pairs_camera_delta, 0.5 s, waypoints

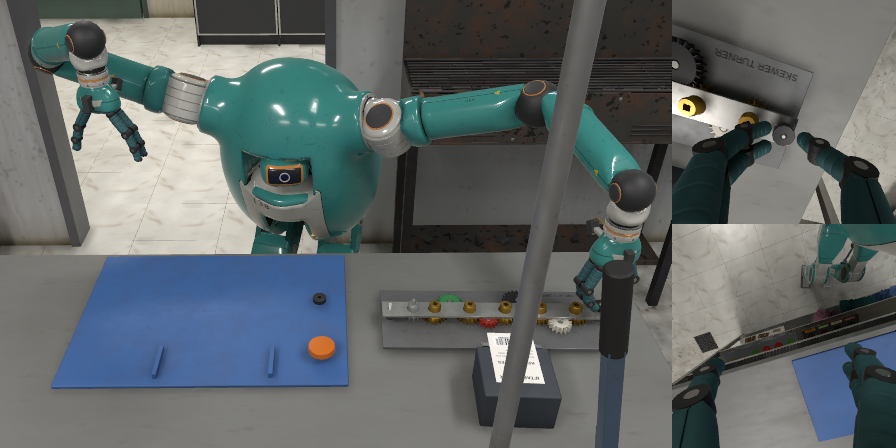R -481 -160 1463, 0 83 56, 97 14 -21, 126, tips 0 -75 146, 12 74 147, -12 74 147. L 494 138 1285, 0 83 56, 97 -13 20, 27, tips 0 23 145, 12 -21 146, -12 -21 147. Base. Camera 902, 0 -83 -56

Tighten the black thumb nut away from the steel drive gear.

R: position x=-1 y=+0 z=+1 rotation rx=+0.2 ry=+0.1 rz=-0.1 index index_x=+0 index_y=+0 index_z=+0 middle middle_x=+0 middle_y=+0 middle_z=+0 | L: position x=-1 y=+5 z=+5 rotation rx=+0.0 ry=-55.0 rz=-37.6 thumb thumb_x=+0 thumb_y=-1 thumb_z=+0 index index_x=+0 index_y=+0 index_z=+0 middle middle_x=+0 middle_y=+0 middle_z=+0 | base forward=+0 left=+0 turn_left=+0.0
